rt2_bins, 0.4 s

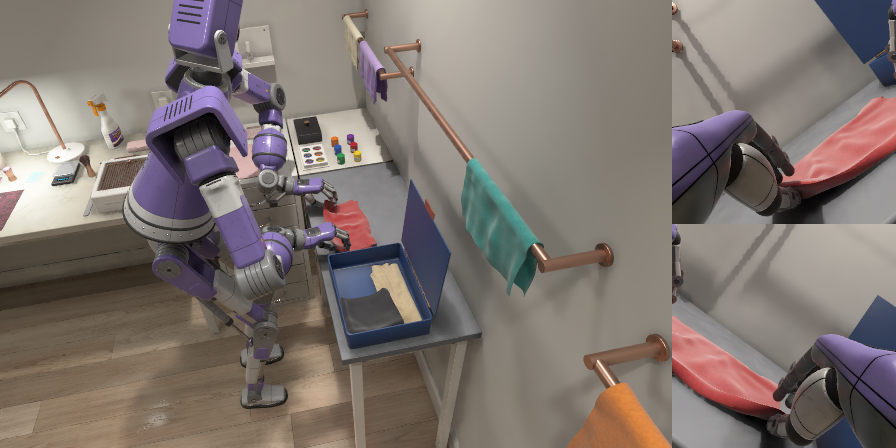R 350 -71 750, 56 10 -82, 81 14 57, 17, tips 15 30 125, 21 62 127, 4 62 126, -13 64 123. L 349 129 750, 57 -9 -82, -81 12 -57, 16, tips 15 -32 125, 21 -63 127, 4 -63 126, -13 -62 122. Base. Camera 232 -1134 1757, 8 75 -65, 99 -16 -6

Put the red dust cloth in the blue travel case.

0 128 128 128 128 128 128 158 128 127 128 128 130 127 128 131 128 129 132 127 128 128 128 128 128 128 158 128 130 128 128 127 127 128 125 127 129 127 128 128 128 128
